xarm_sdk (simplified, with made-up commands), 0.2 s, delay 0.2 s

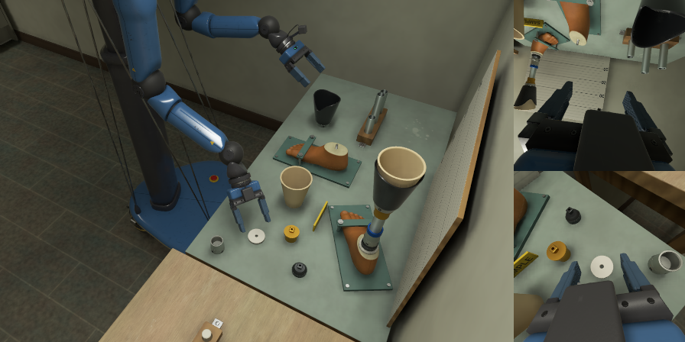R 383 -429 64, 40 -58 -71, -82 -57 0, 74. L 514 61 280, 76 -38 -53, 45 89 1, 94. Base. Camera 491 -1100 1044, -10 67 -74, 99 15 0
right.set_servo_cartesian([382.9, -429.4, 64.3, -179.7, -45.1, -55.8])
right.set_gripper_position(669)
left.set_servo_cartesian([514.2, 61.1, 280.5, 179.1, 57.9, 152.3])
left.set_gripper_position(850)
base.move(0.0, 0.0, 0.0)

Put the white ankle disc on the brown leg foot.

right.set_servo_cartesian([389.7, -439.6, 31.1, -179.6, -45.1, -55.8])
left.set_servo_cartesian([514.3, 61.1, 280.4, 179.2, 57.9, 152.3])
base.move(0.0, -0.1, 0.0)
